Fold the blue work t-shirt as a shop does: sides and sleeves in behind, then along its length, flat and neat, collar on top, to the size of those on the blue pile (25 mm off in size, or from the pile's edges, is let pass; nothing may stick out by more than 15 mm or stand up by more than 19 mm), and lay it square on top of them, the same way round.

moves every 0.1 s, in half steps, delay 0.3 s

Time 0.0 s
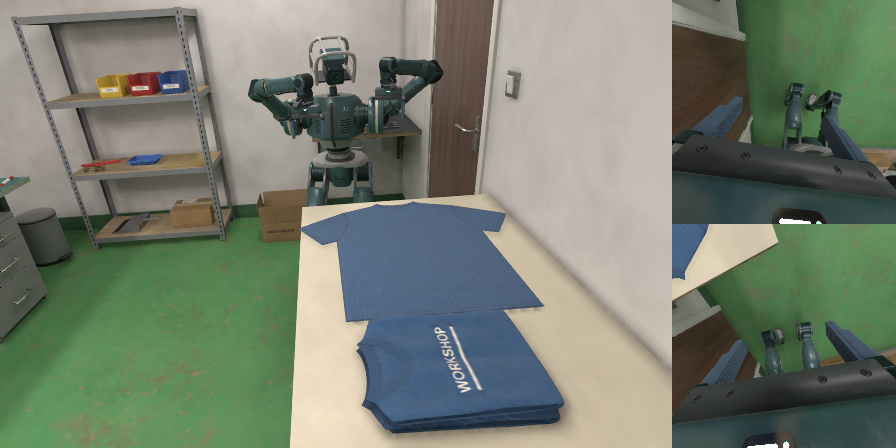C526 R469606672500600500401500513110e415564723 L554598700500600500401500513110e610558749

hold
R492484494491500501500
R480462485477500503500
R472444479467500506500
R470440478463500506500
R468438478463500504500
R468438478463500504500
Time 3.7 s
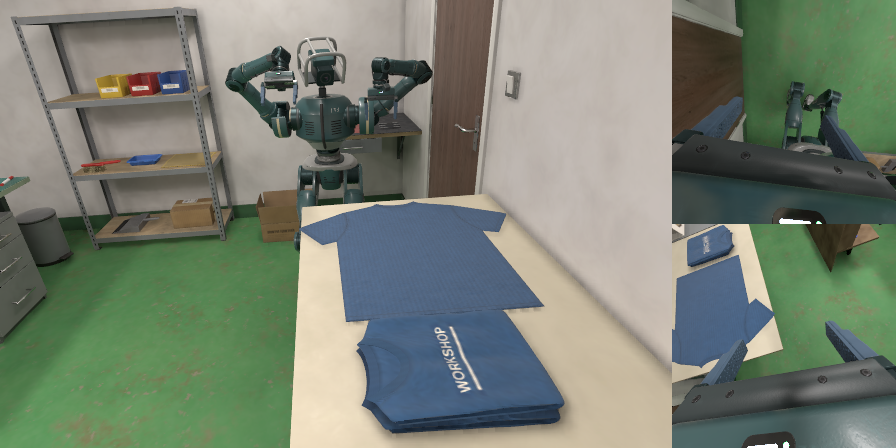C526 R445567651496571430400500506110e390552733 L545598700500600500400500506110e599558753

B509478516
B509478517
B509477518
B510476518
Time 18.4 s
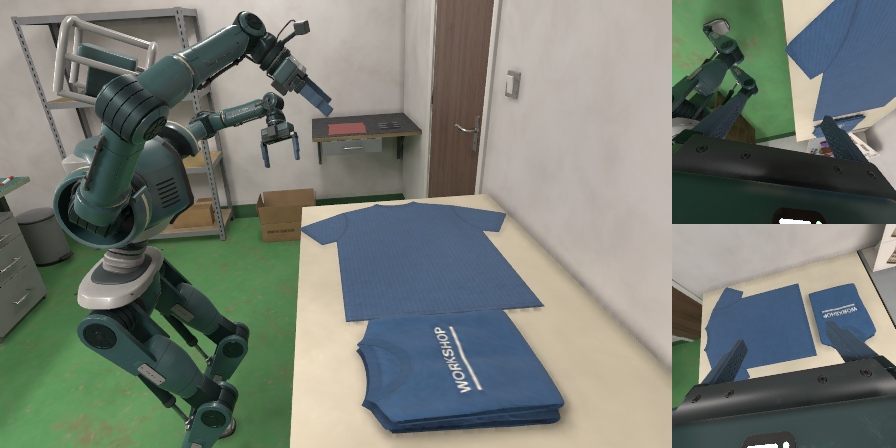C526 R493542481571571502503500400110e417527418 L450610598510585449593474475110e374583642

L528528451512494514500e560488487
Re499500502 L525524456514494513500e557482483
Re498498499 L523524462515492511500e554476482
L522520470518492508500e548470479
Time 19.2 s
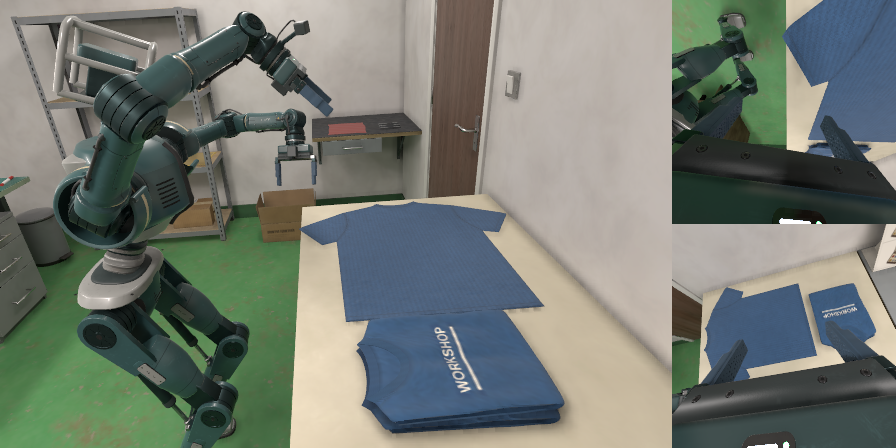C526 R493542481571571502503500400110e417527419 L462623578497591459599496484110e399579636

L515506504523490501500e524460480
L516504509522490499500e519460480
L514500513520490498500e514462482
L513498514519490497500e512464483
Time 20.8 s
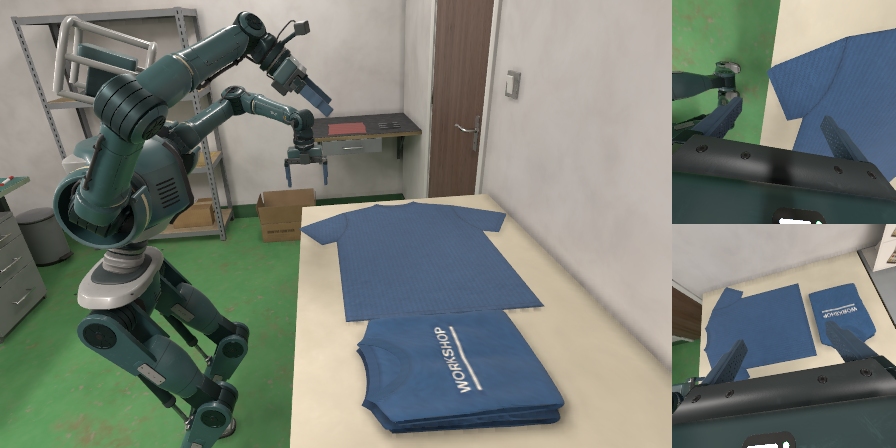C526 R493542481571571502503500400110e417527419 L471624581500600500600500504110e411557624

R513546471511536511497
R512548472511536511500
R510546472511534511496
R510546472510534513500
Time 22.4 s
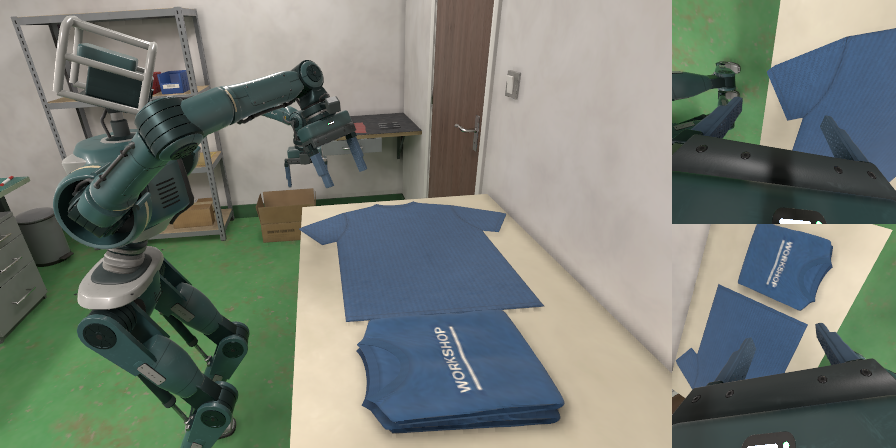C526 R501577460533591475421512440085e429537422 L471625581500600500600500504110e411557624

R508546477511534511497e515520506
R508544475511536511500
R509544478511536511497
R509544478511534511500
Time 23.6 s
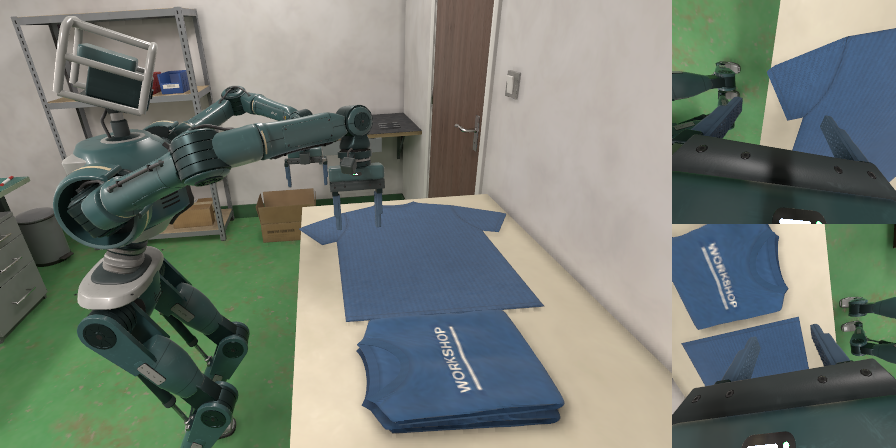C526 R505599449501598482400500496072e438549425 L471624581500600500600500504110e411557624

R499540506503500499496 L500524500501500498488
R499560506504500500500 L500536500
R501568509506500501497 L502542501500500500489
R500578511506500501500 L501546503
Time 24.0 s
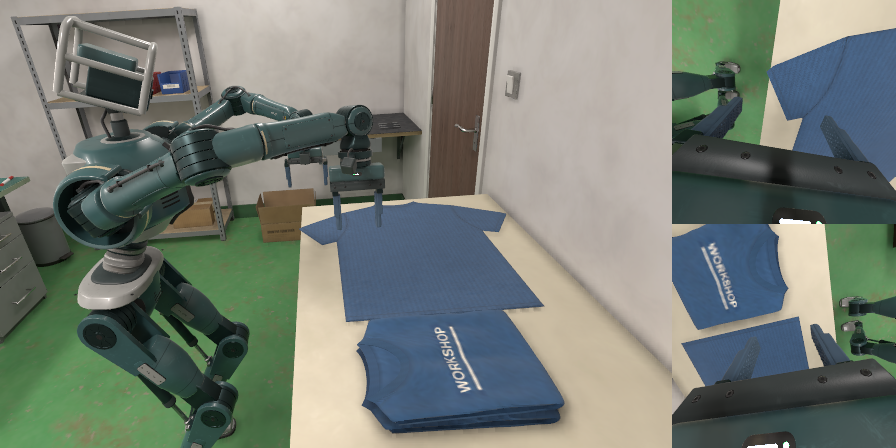C526 R506600449501599483400500496070e438550425 L471625581500600500600500503110e411558624

R498586514506498501496 L500552500500500500490
R498592514506498501500 L500556500
R499598513508500501497e509538495 L500558500500500500490
R501600513509500499500 L502560501
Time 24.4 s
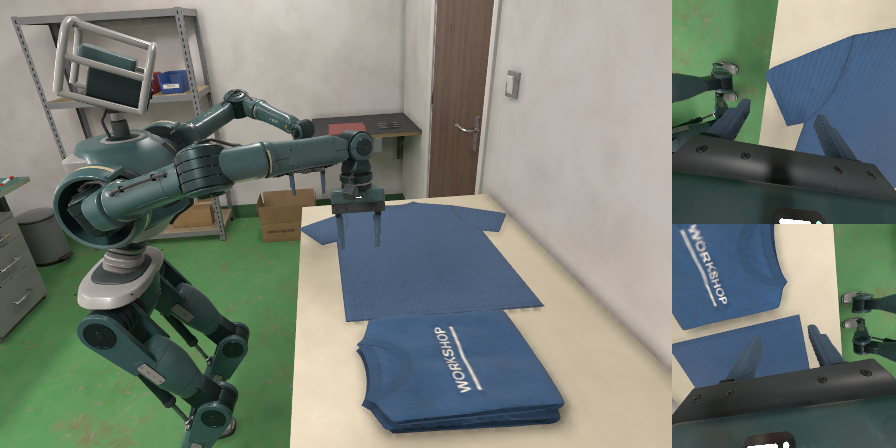C526 R506614451501599487400500497065e439556422 L471634582500600500600500504089e412561625

R500598515509500499496 L502558501500500500490
R498594514507500499500 L500556500
R499588513506500501500 L500554500498500499492
R499580513506500501500 L500550500e510528498
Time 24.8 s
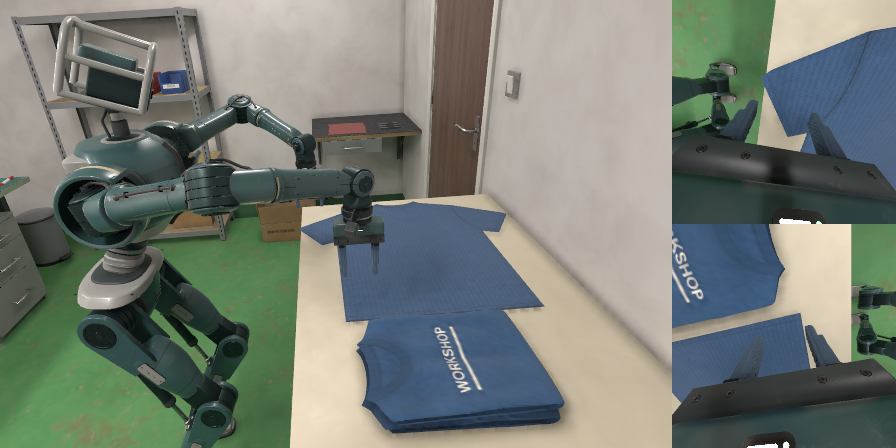C526 R505634454500600492400500496058e442564421 L471646582500600501600500504071e415565624

R500572511506500501496 L502544501500498500496e507524499
R499562508504500500500 L502536501
R499548506504500500500 L500528500
R500528504 L500516500
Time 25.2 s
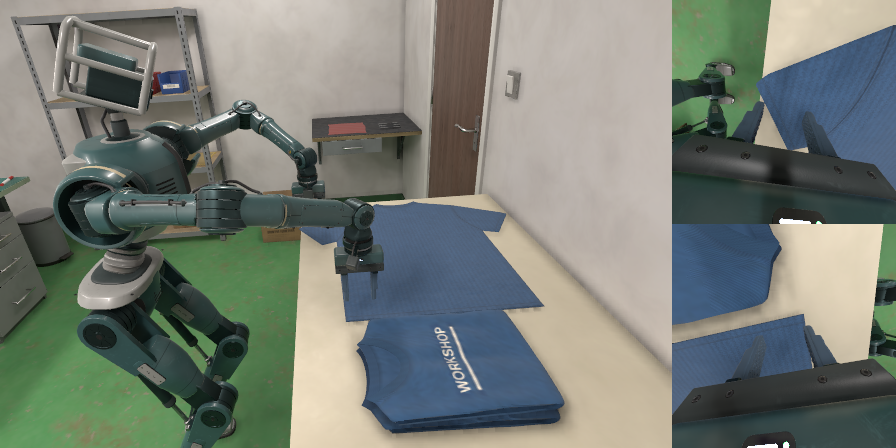C526 R505653457500600497400500496054e444574422 L471657582500600500600500504054e417570623

L500506500
hold
hold
hold
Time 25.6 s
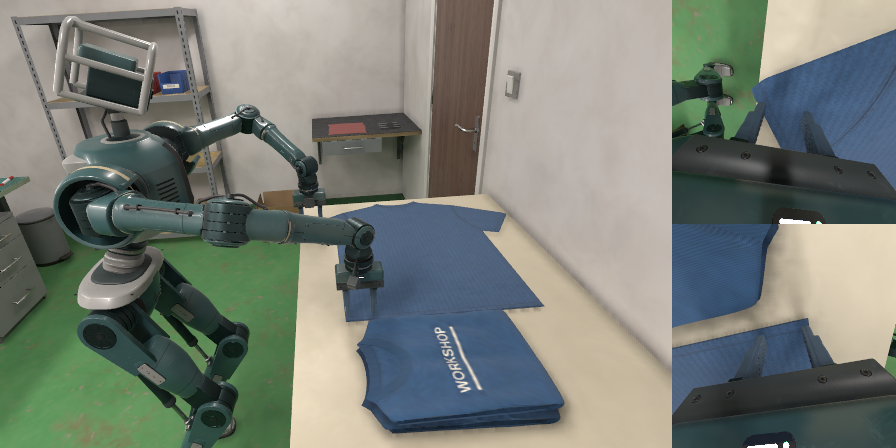C526 R505663458499600500400499496050e444580423 L471663582500600501600500505050e419574623

R500504500 L500502500
R500508500 L502506501
R500512500 L502512501
R500512500 L504514502
R500514500 L502514501
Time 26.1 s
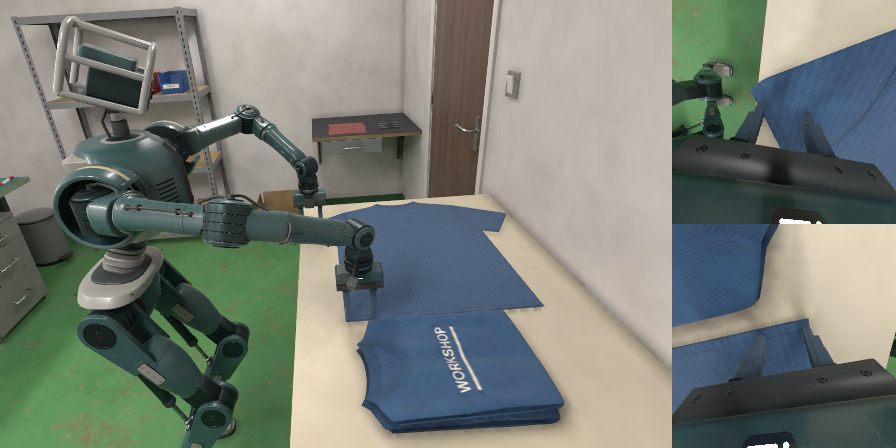C526 R505664458500600500400500496050e445581423 L471664582500600500600500505050e419574623

R500514500 L502514501
R500512500 L502512501
R500510500 L502510501
L502506501
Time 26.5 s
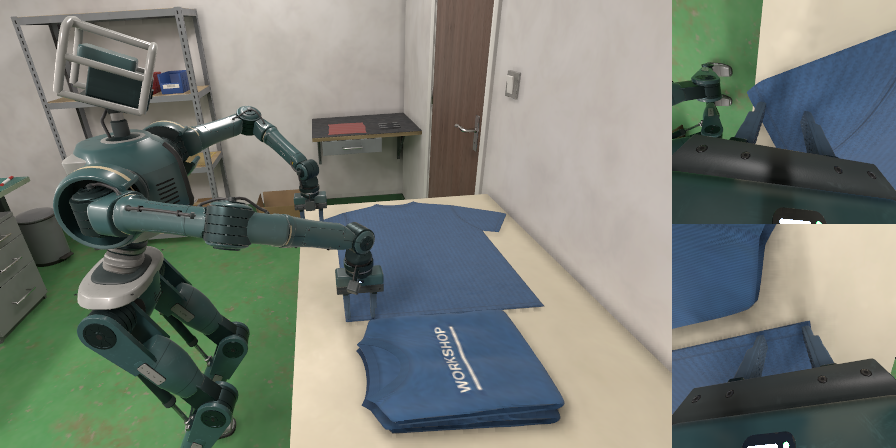C526 R505666458500600500400500496050e445582424 L471666582500600501600500505050e419575622

R498512499
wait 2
R503508499500500500494 L504504502500500500493
R504504500500500500490 L506504501500500500490
R506504501 L508502501
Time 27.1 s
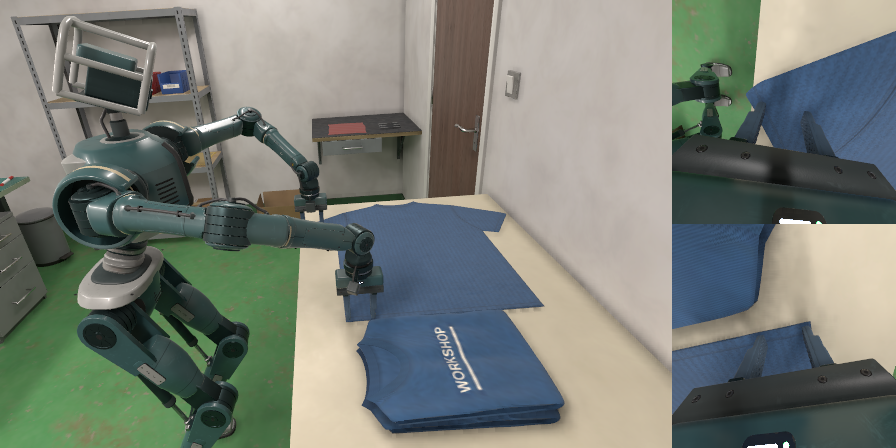C526 R505667458500600500400500496050e445582424 L471667582500600500600500505050e420576622

R504504500499500502491 L506502501500502500491
R504504500 L506504501
R504504500500500500497 L506504501500500500497
R506504501 L506502501
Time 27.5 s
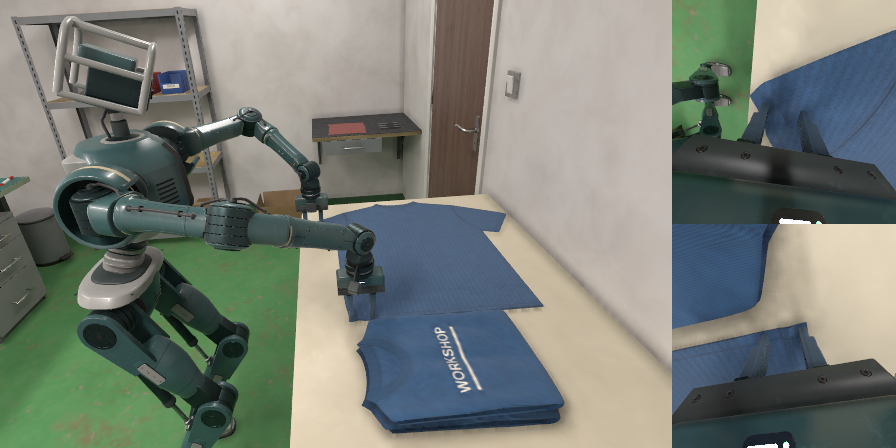C526 R506666458501600500400501496036e445583425 L473667583500600500600500505036e420576621

R506504501500500500494 L506502501500500500493
R506504501 L507504499
R504504500501500503495 L507504499500500500496
R505504498 L506502501
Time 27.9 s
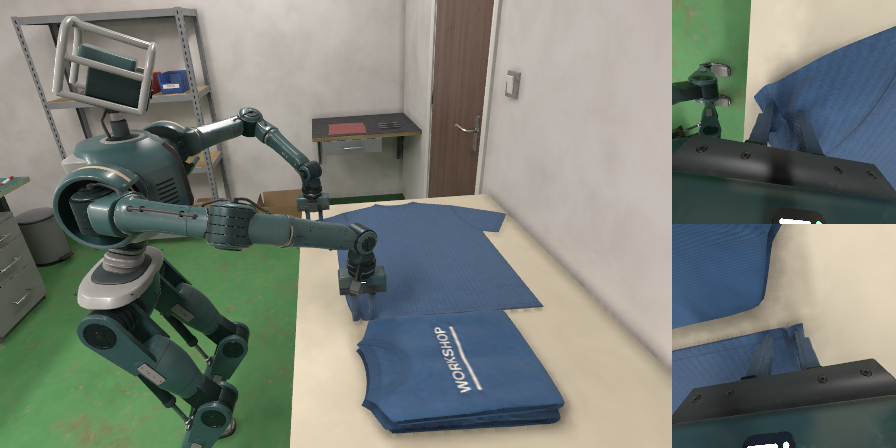C526 R507666458501600500400501496030e445583425 L474667583500600500600500504030e421576621

R507504499500498500494 L506502501500500500494
R506504501 L506504501
R506504501500500500493 L506504501500500500493
R506504501500500500493 L506502501500500500493
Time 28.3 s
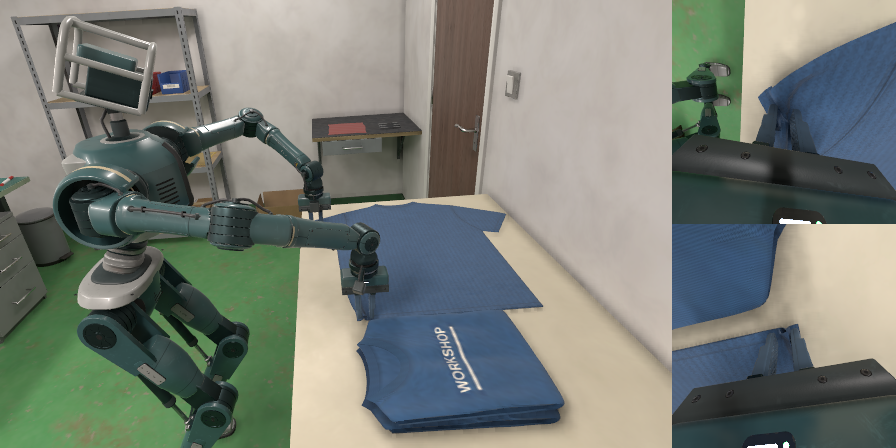C526 R508666458500600500400500496015e446584427 L475667583500600500600500504015e422576620

R508504501 L508502501
R506504501 L508504501
R506504501 L506504501
R503504499
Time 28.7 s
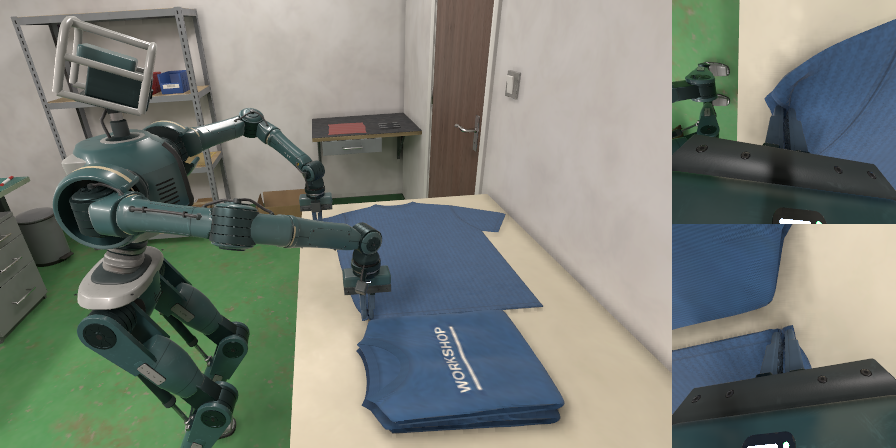C526 R510666458500600500400500496005e446585428 L476667583500600500600500504004e422577620

hold
hold
R494500499 L493498501
R484496497 L484492502
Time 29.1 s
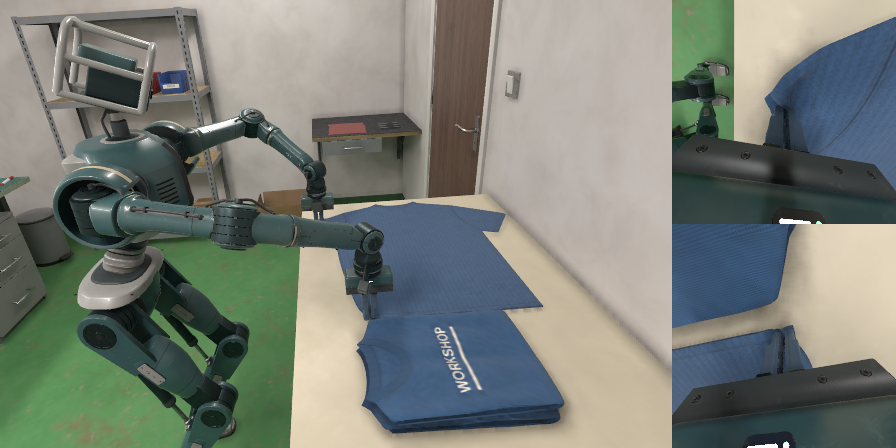C526 R511666458500600500400500496005e446585429 L477668583500600500600500504004e423577619

R475492498 L476488501
R472488499 L472486499
R470492500 L468490499
R466496498 L465496500
R460500498e489478474 L461496501e476508520
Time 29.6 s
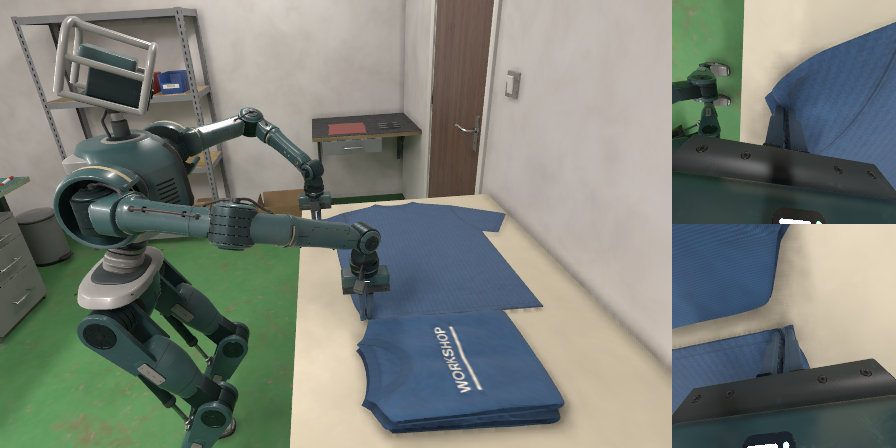C526 R508666458500600500400500496005e445583426 L474666583500600500600500504004e421576621

R460498498 L459496500e473508521
R457498499 L457496499e474506519
R455498498 L457496499
R453500497 L453496497
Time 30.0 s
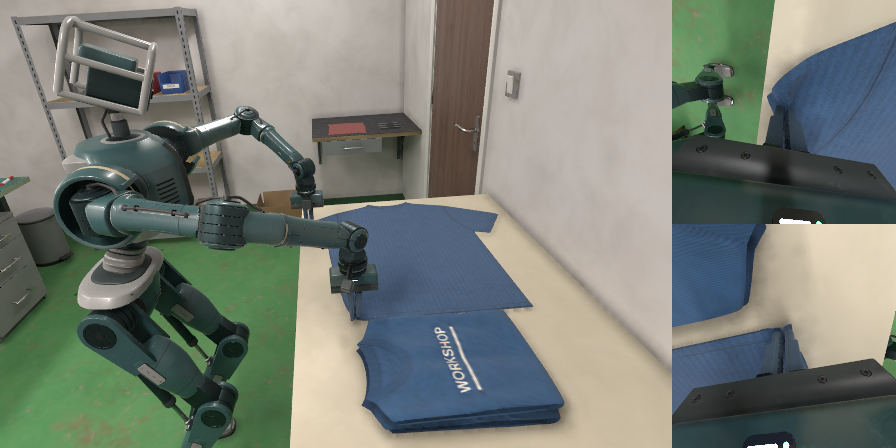C526 R500665458500600500400500496005e442578418 L466664583500600500600500504004e414576626

R452500499 L452496499
R452498499 L452496499
R453498497 L452496499
R451500498 L451496498
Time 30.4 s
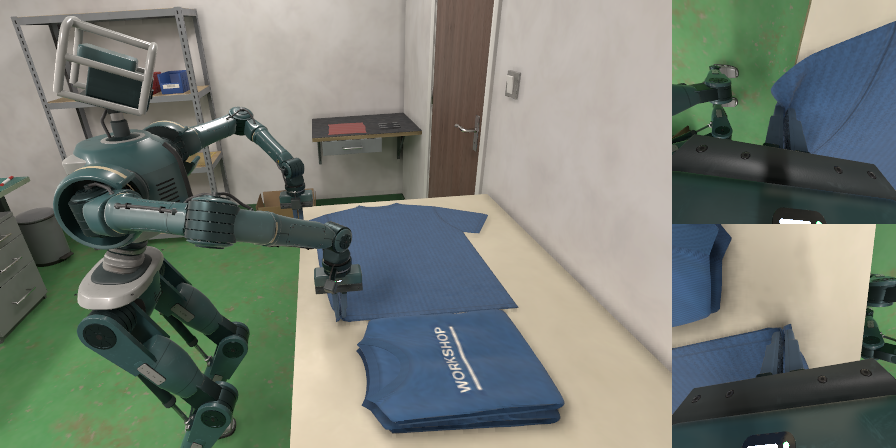C526 R490664457500600500400500496005e439575412 L457664582500600500600500504004e408576630

R451500498 L451496498e463514521
R455498498e480508470 L452496499
R455498498 L454496500
R455500498 L457496499
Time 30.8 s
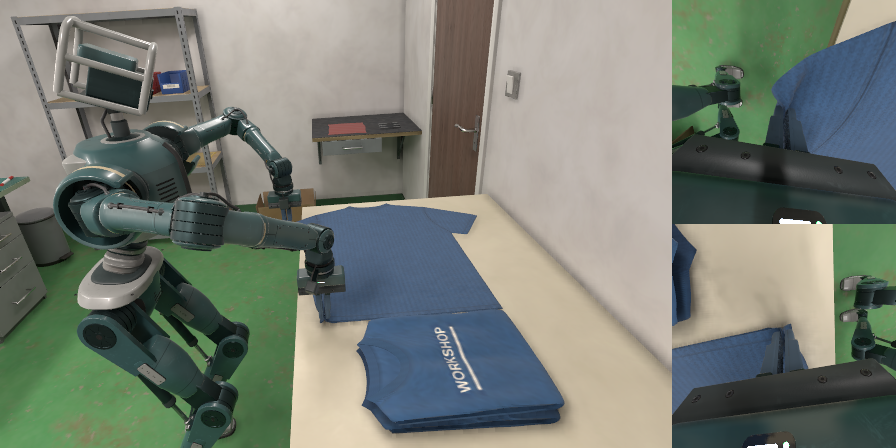C526 R481664457500600500400500496005e437573408 L448663582500600500600500504004e403577633

R459498500 L460496498
R461500499 L461498499
R464500498 L463498499
R466500498 L468498499
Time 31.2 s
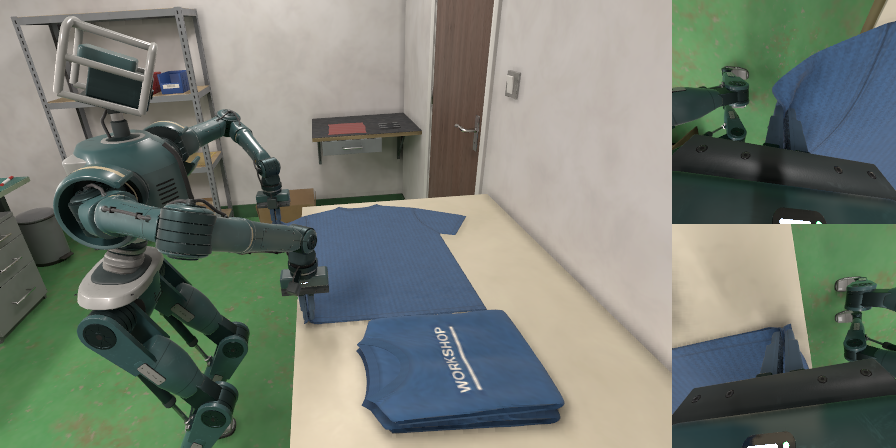C526 R472664457501600500400501496005e433573403 L439662581500600500600500504004e396579636

R470498500 L470498500
R474498500 L474498500
R480500500 L478498499
R489500500e493508491 L487498499
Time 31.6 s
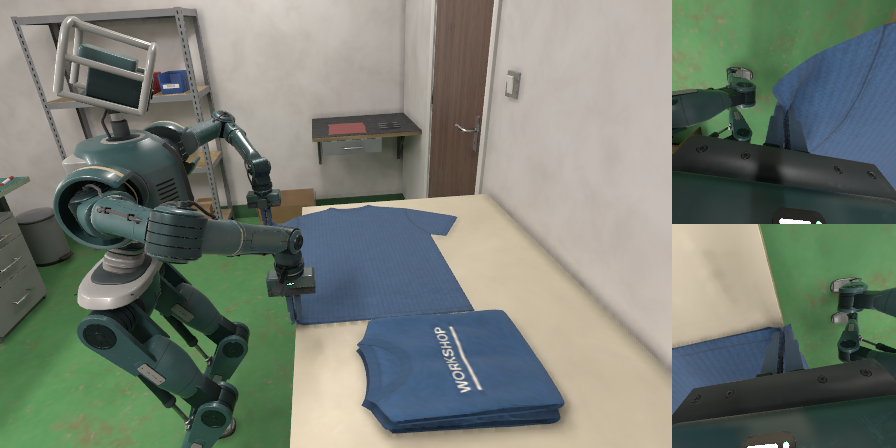C526 R464663456500600500400500496005e430573399 L431661581500600500600500504004e391580638

Re496508494
L500500500501500498500
hold
hold
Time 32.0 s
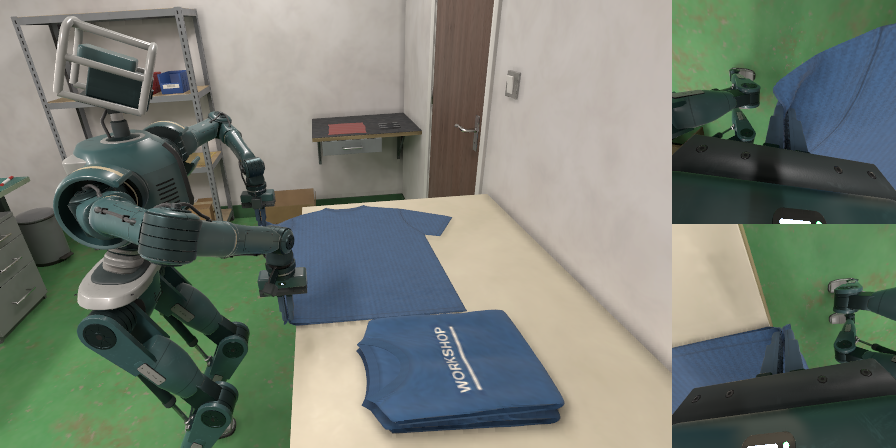C526 R460663456500600500400500496005e428573398 L426661581500600500600500504004e387581639

hold
R503492499 L511488500
R507484499 L519474502
R509482499 L522462501
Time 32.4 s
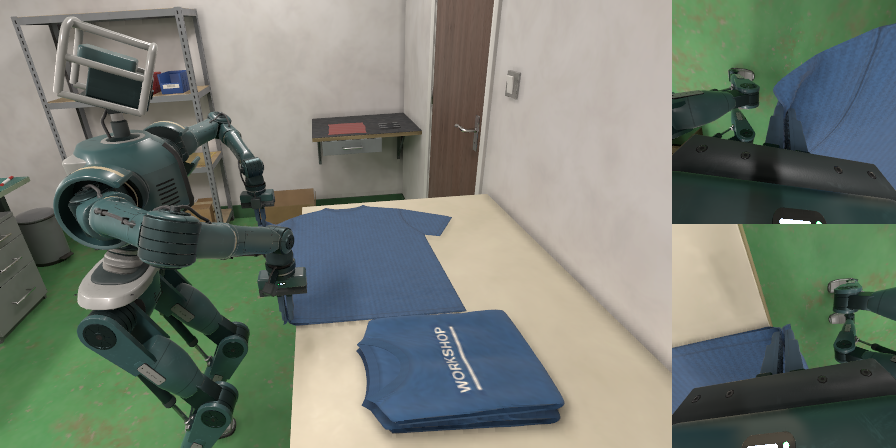C526 R460663456500600500400500496005e428574397 L426661581500600501600499504004e387581639

R508484501 L517456501
R506486501 L521452502
R506484501 L525450502
R509484499 L532446501e516476494
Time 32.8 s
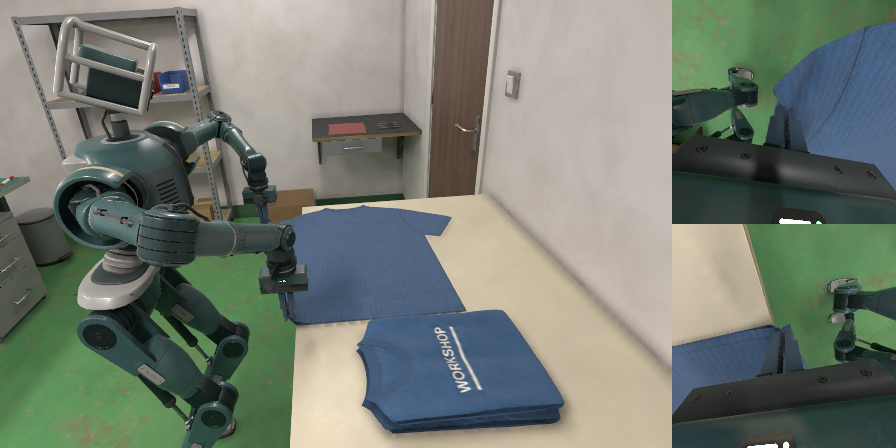C526 R461661456500600500400500496005e428573397 L429656581500600500600500504004e388580639

R513484501 L539444501502500501500
R515486500 L549446502
R515486500501500503500 L554452501501500503500
R518486499499502508500 L560456502501500509500
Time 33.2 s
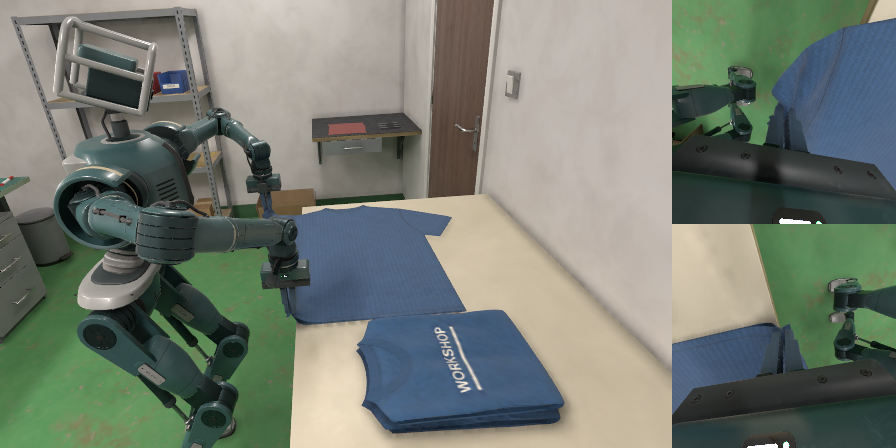C526 R463657456500600500400500496005e428571397 L435646581500600500600500504004e389577639

R520488500498500514500 L566458502500500515500
R522492501498500519500 L573464503498500519500
R521494502499500522500 L574472501500500520500e568472457
R521494502499500522500 L575480502500500520500e571476450
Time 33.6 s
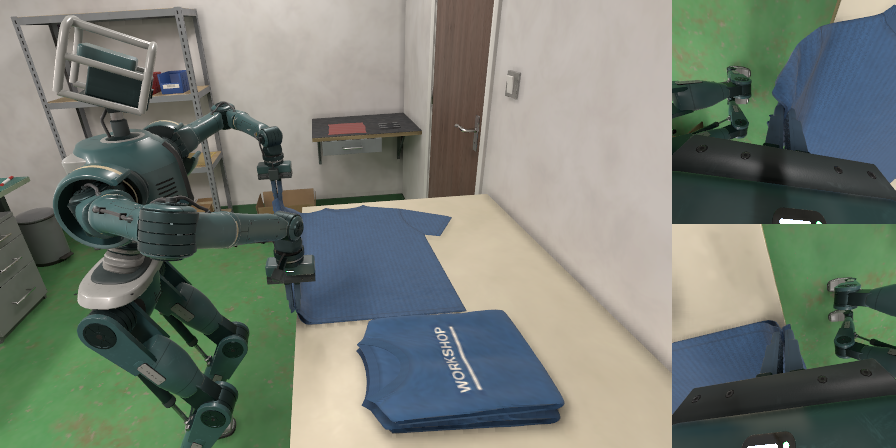C526 R466654456498600500400498496005e429570398 L446635582498600501600502504004e397572636

R522496501500500520500 L575486502500500520500
R522498499500500520500 L575496502500500520500
R520502500498500519500 L571502502499498517500
R519502502499500517500 L566506502499498517500
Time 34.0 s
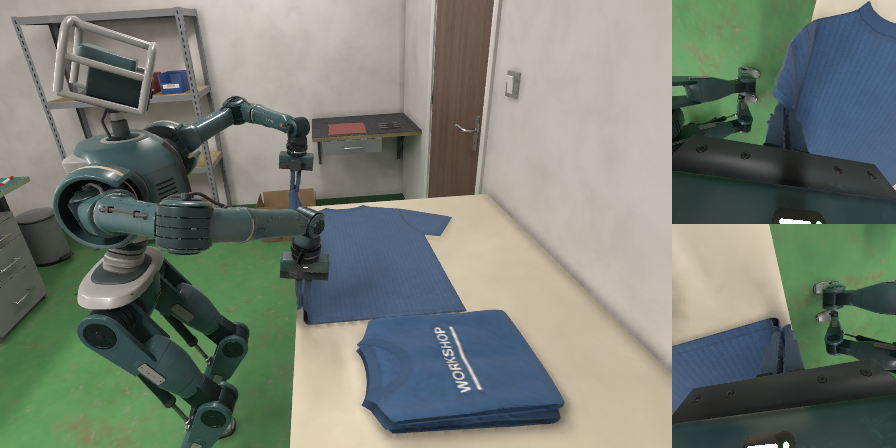C526 R470653457483599499401483496005e434571404 L461629582484599500599516504004e411566627

R517504501500500515500 L562510503500500515500
R515504500498500514500 L556514502500500515500
R513506501499500513500 L548516501501500513500
R510504502500500511500 L539516501500500511500
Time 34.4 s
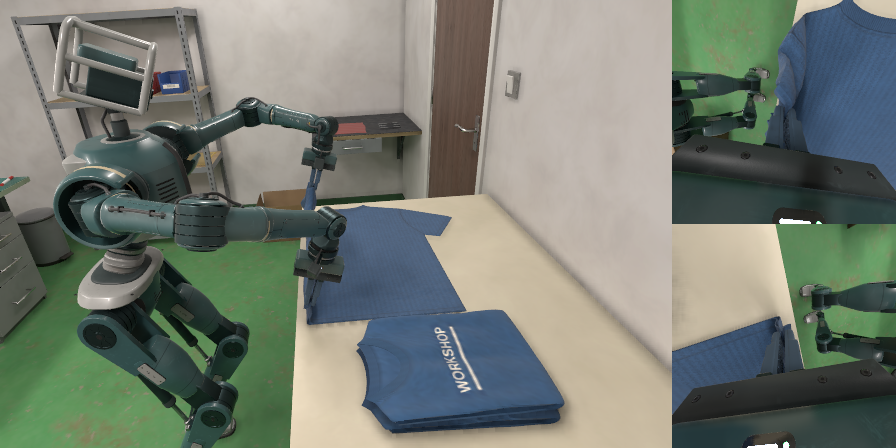C526 R475653457470595499405470496005e438574411 L476629583470595499595530504004e425567615

R508504501501500509500 L532514501501500507500
R504502500 L519508502
L506504501500500500500
hold
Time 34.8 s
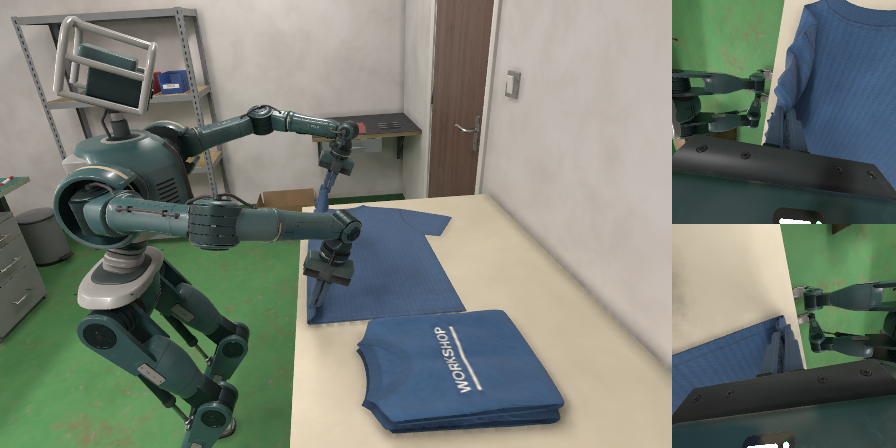C526 R477654457461592498408461496005e441577416 L486632583460592499592540504004e435572602

hold
hold
hold
hold
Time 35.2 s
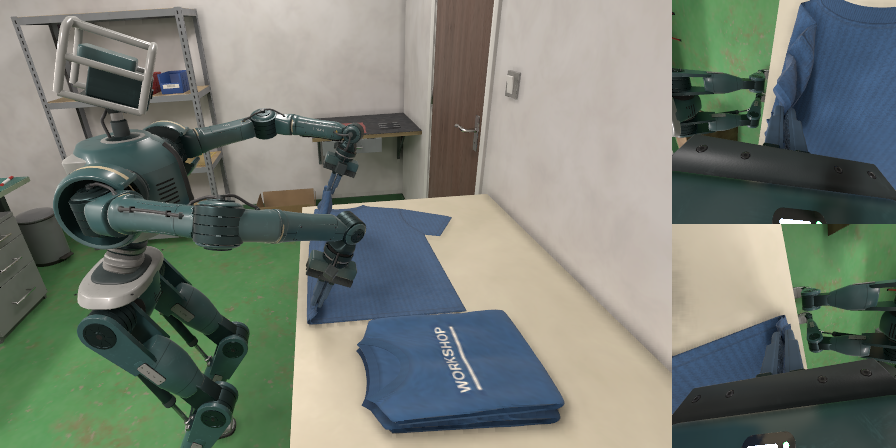C526 R478654457459591498409459496005e442578418 L488633583459591499591541504004e438573598

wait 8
R498500499499500502500 L497500501 B501500500
R496500500 L496500500 B502501499
R494500499 L493500501 B503501499
R492500499 L489500500 B504501498
